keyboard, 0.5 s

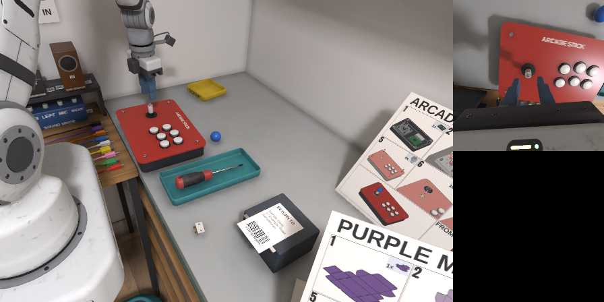R -215 425 783, 0 100 1, 69 0 -72, 32. Base. Camera 554, 4 63 77, 100 -6 0

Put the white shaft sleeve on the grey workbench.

> f13
